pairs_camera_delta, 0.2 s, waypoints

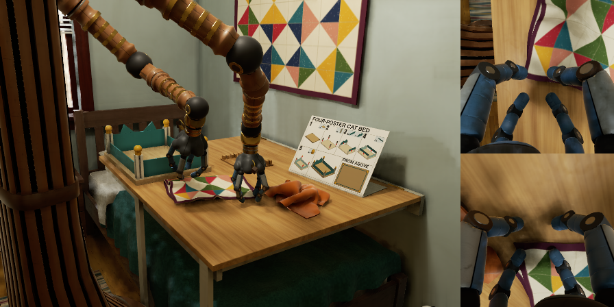R 76 167 1592, -2 96 29, -78 -19 60, 66, tips 0 -43 179, 43 1 179, 0 43 179, -43 0 179. L -175 66 1528, -22 79 57, 26 -52 82, 50, tips 0 35 179, 35 0 179, 0 -34 179, -35 0 179. Base. Camera 645, 2 -96 -29

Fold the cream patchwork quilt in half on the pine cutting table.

R: position x=-1 y=+4 z=+1 rotation rx=+0.0 ry=+0.0 rz=-0.1 grip=-1 index index_x=+1 index_y=+0 index_z=+0 middle middle_x=+0 middle_y=+1 middle_z=+0 ring ring_x=+0 ring_y=+0 ring_z=+0 | L: position x=+0 y=+0 z=+0 grip=+1 thumb thumb_x=+0 thumb_y=+0 thumb_z=+0 index index_x=+0 index_y=+0 index_z=+0 middle middle_x=+0 middle_y=+0 middle_z=+0 ring ring_x=+0 ring_y=+0 ring_z=+0 | base forward=+0 left=+0 turn_left=+0.0
